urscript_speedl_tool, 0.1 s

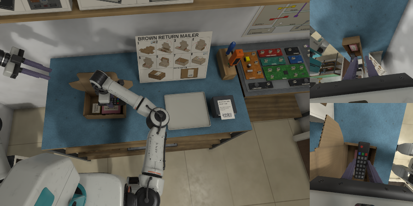R -229 1017 394, 0 100 0, 3 0 -100, 41. L -513 864 477, 71 71 0, -2 3 100, 30. Base. Camera 1141, 1 94 35, 100 -1 0

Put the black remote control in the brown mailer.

speedl(in_tool([-0.056, 0.003, 0.066, 0.00, 0.00, 0.00]), a=5) # right
rq_move(189) # right
speedl(in_tool([0.000, 0.000, 0.000, 0.00, 0.00, 0.00]), a=5) # left
rq_move(194) # left
set_base([0.000, 0.000, 0.00])
